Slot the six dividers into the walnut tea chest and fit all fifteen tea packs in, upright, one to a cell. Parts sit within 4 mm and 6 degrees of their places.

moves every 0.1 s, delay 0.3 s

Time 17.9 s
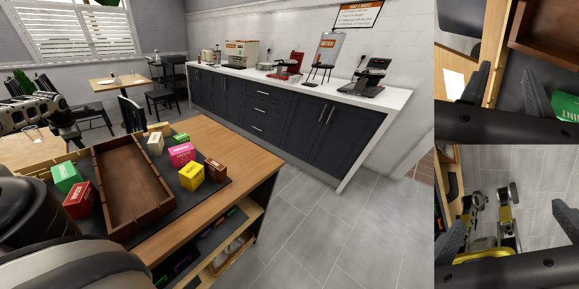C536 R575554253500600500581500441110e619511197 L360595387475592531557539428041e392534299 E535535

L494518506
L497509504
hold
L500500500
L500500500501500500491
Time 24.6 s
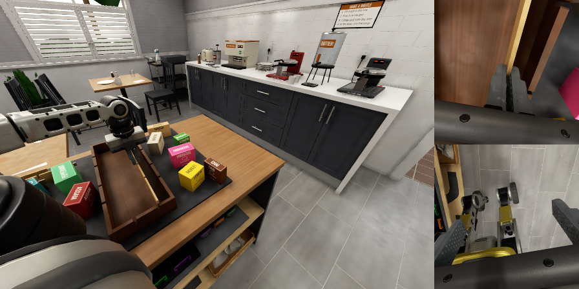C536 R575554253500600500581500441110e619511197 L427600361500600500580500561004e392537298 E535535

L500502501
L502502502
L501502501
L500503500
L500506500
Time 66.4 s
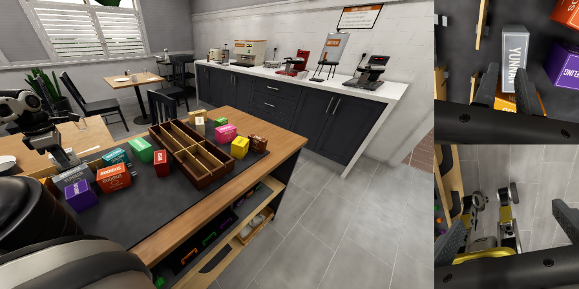C536 R575554253500600500581500441110e619512197 L371591350501600500563500423022e385533280 E535535

L458501482
L468501486
L477500491
L488500496
hold
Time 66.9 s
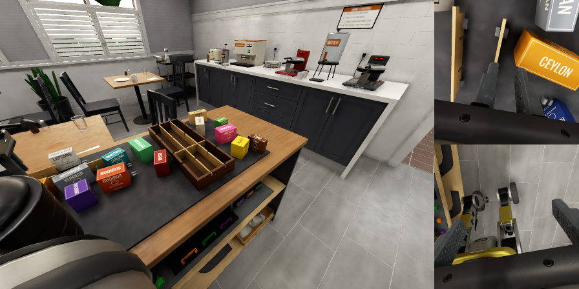C536 R575554253500600500581500441110e619512197 L346591340501600500563500423022e385533279 E535535

L500500500
hold
L499502500
L495513500
L491526500
L493532500
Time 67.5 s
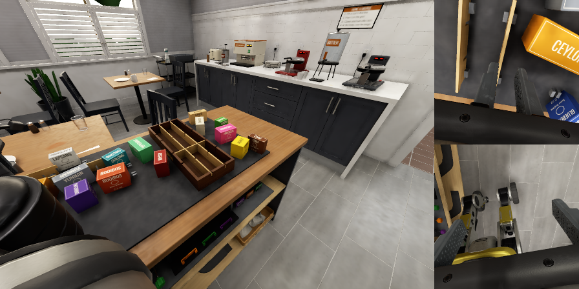C536 R575554253500600500581500441110e619512197 L342591338500600500563500423022e385533281 E535535

L498532501
L500526500
L500518500
L500509500
L500503500
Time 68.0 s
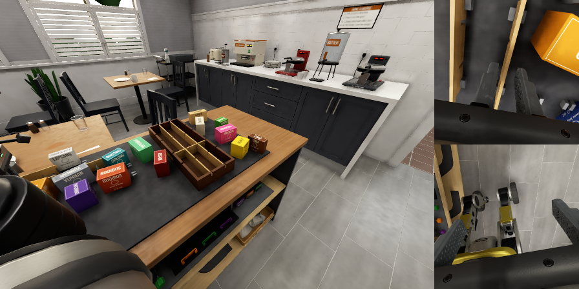C536 R575554253500600500581500441110e619512197 L339604338500600500563500423022e387539285 E535535

hold
L500500500500500500491
hold
L500500500500500500494
hold
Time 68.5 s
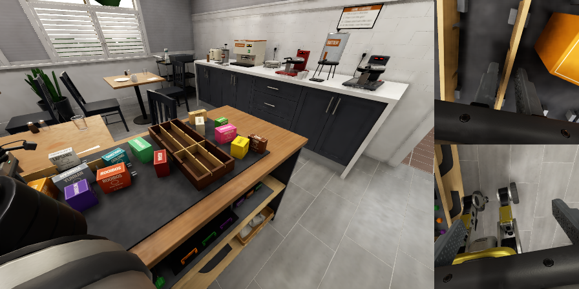C536 R575554253500600500581500441110e619512197 L339609338500600500563500423022e387541286 E535535

L500500500500500500497
hold
hold
hold
L500485500
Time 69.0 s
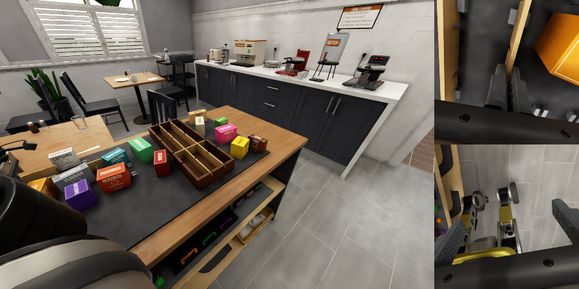C536 R575554253500600500581500441110e619512197 L339609338500600500563500423004e387541286 E535535

L500469500
L500457499
L501452500500499500500
L506458503499496500500
L511471507500492500500
L511485507500487500500
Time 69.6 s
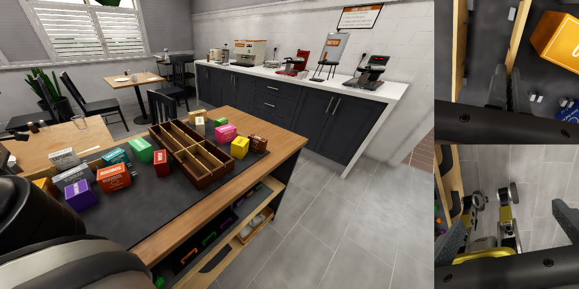C536 R575554253500600500581500441110e619512198 L339598338500600500563500423004e386536284 E535535

L508494504500482499500
L506498503500480499500
L506499504500481500500
L506499504500481500500
L506499504500481500500
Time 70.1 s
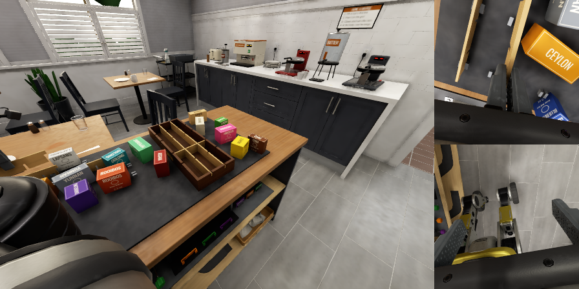C536 R575554253500600500581500441110e619512198 L343584340500600500577500436004e386531282 E535535

L507499504500481500500
L508499504500480500500
L508499504500480500500
L508500505500481500500
L508500505500481500500
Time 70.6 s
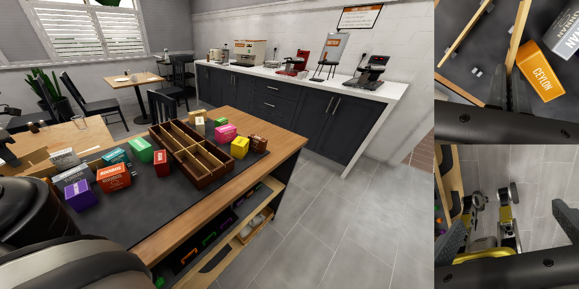C536 R575554253500600500581500441110e619512197 L347583342500600500595500468004e386530282 E535535

L509500505500480500500
L510500505500480499500
L510500506500481499500
L510500506500481500500
L510500506500480500500
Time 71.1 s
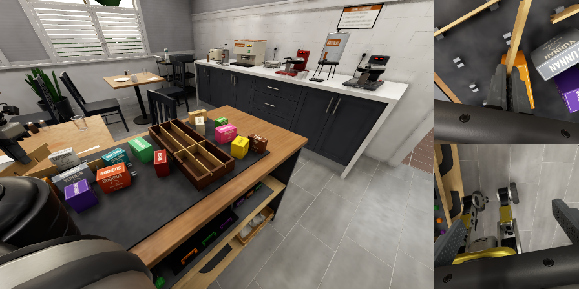C536 R575554253500600500581500441110e619512197 L351583345500600500600500505004e386530282 E535535

L511500506500480500500
L512500507500481500500
L512500507500481500500
L512500507500481500500
L512499508500480500500
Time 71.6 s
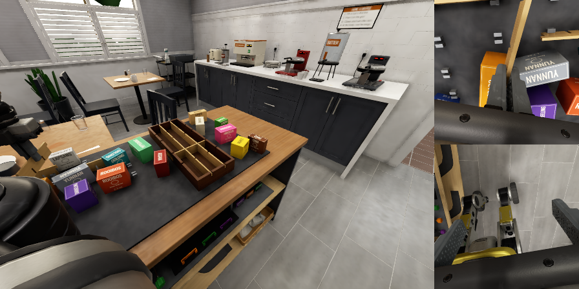C536 R575554253500600500581500441110e619512198 L357583348500600500591500541004e386530282 E535535

L512499507500480500500
L510500506500481500500
L508500504500481500500
L507500504500480500500
L506500504500480500500
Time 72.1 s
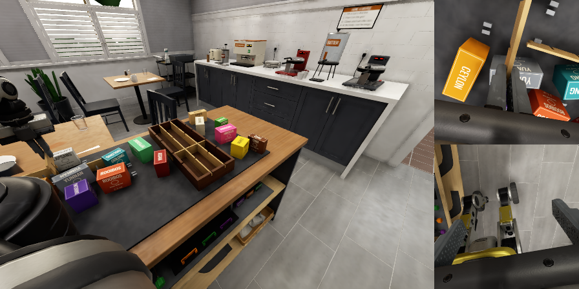C536 R575554253500600500581500441110e619512197 L364583352500600500570500571004e386530283 E535535

L507500504500481500500
L507500504500481500500
L507500504500480500500
L507500504500480500500
L508500505501481500500
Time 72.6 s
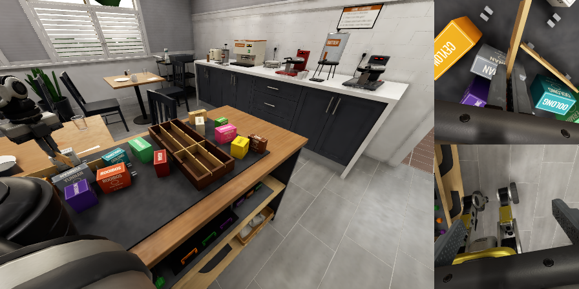C536 R575554253500600500581500441110e619512197 L368583354500600500539500592004e387529285 E535535

L508500505501481500500e500504503
L508500504500481500500
L507500504500480500500
L507500504500480500500
L508500505500481500500
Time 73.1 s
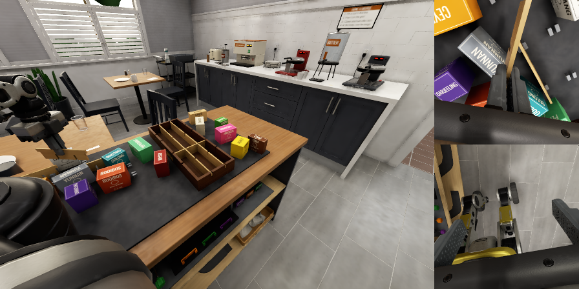C536 R575554253500600500581500441110e619512198 L372583357500600500503500600004e387530286 E535535

L508500505500481500500
L508500505500481500500
L508500505500480500500
L508500505500480500500
L508500504500481500500
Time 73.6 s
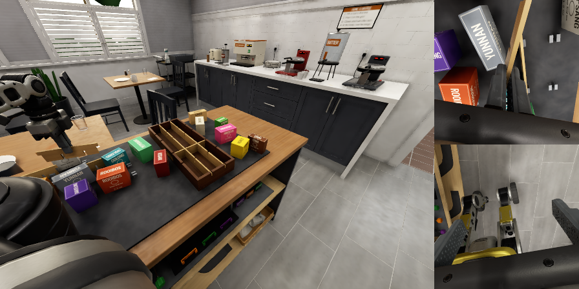C536 R575554253500600500581500441110e619511197 L376583359500600500467500594004e387530288 E535535

L509500504500481500500
L509500505500482500500
L507500505500484500500
L505499503500487500500
L504499502500490500500
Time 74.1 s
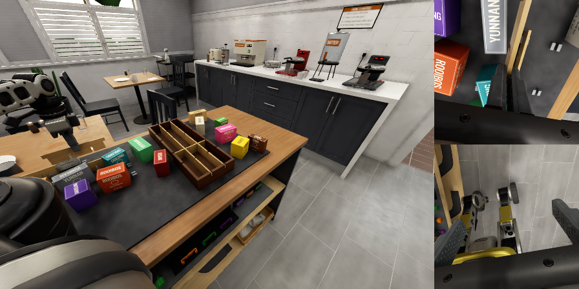C536 R575554253500600500581500441110e619511197 L380583361500600500435500576004e388530290 E535535

hold
hold
hold
B500500495
B500500481
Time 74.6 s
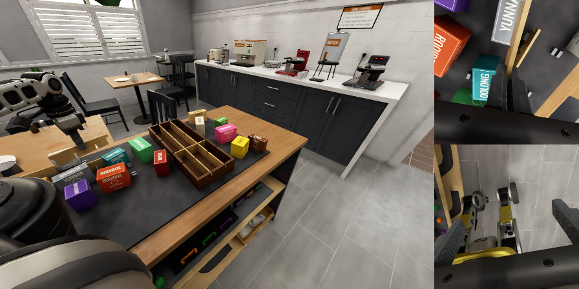C536 R575554253500600500581500441110e619511197 L383583363500600500420500560004e389529291 E535535

L501500501 B500500463
R501500499 L502500501500500500500 B500500449
B500500443
B500500445
L500500500 B500500455
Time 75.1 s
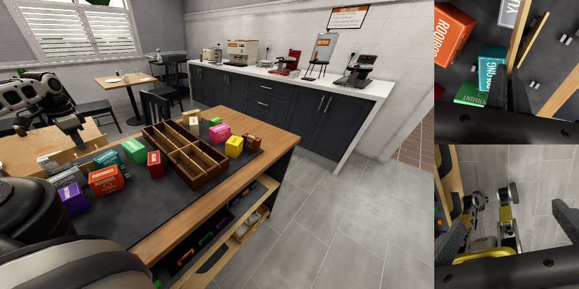C536 R575554253500600500581500441110e619511197 L383583363500600500420500561004e389530291 E535535

B500500471
L499500500 B502500489
R499500501 L498500499 B510500499
B525500502
B540500501
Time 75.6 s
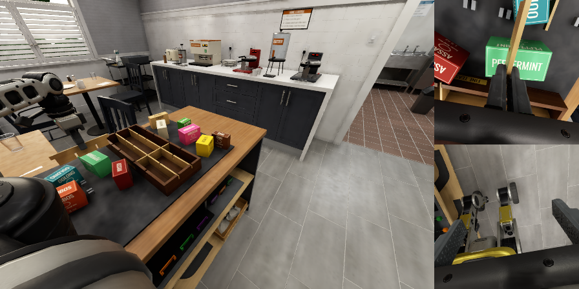C536 R575554253500600500581500441110e619512197 L384583363500600500420500560004e389530292 E535535

B551500500
B556500499
B557500500
B553500500
B545500500
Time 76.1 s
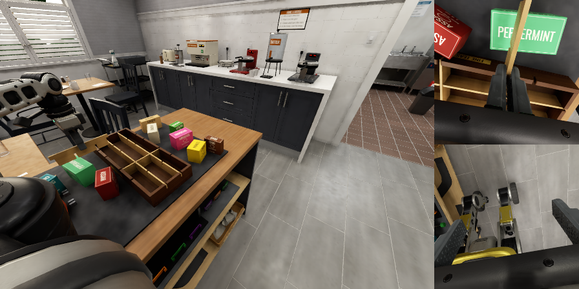C536 R575554253500600500581500441110e619511197 L383583363500600500420500561004e389530291 E535535

B532500500
B517500500
hold
hold
hold
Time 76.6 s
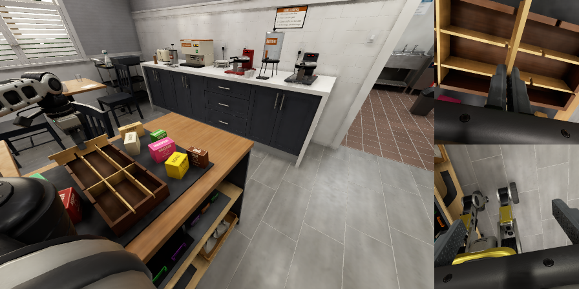C536 R574554253500600500581500441110e618511197 L383583363500600499420500560004e388529291 E535536

hold
hold
hold
hold
L505508504501500499500
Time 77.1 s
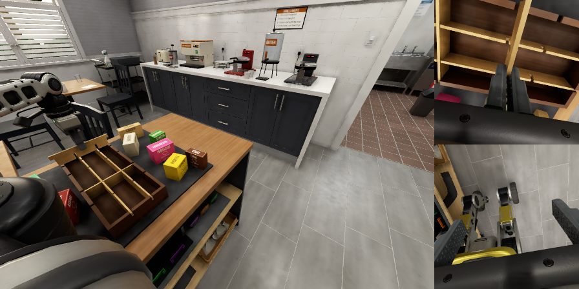C536 R574554253500600500581500441110e619511198 L383583363500600500420500560004e389529291 E535535

L508517508502499498500
L506520507
L502517503501500500500
L500510500
hold
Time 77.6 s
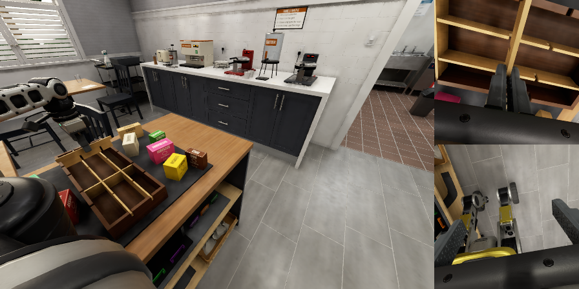C536 R574554253500600500581500441110e619511197 L385588365502600501420500560004e389530292 E535535

hold
L500500500
L500501500
L500504500500501500500
L500508499500502500500
L500509500
L499507500
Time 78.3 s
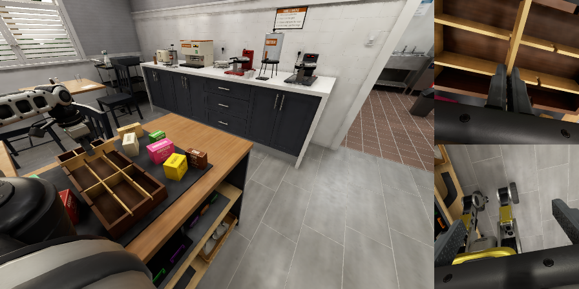C536 R575554253500600500581500441110e619511198 L386592365501600502420500560004e389530292 E535535

L499505500
L499504500
L501503500
L502503499
L500503500
